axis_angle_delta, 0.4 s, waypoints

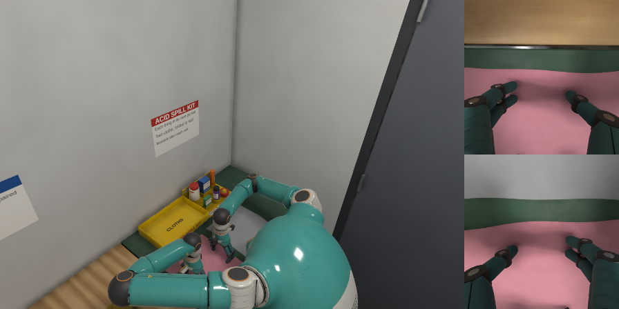R 337 -19 17, -1 1 -100, -100 3 1, 75, tips 0 -47 145, 12 46 147, -12 45 147. L 341 154 17, -1 1 -100, 100 -5 -1, 76, tips 0 47 145, 12 -46 146, -12 -46 146. Base. Camera -188 652 1117, 49 -68 -55, -80 -60 3

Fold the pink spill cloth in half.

right position: 0.0 0.0 -0.3; rotation: 0.16 -0.94 -0.30 0.3; gripper: 5.3; thumb: 0.0 0.9 0.0; index: 0.0 -0.6 0.0; middle: 0.0 -0.7 0.0
left position: 0.0 0.0 -0.2; rotation: -0.60 -0.79 0.13 0.4; gripper: 5.3; thumb: 0.0 -0.9 0.0; index: 0.0 0.8 0.0; middle: 0.0 0.2 0.0
base: 0.0 0.0 0.0
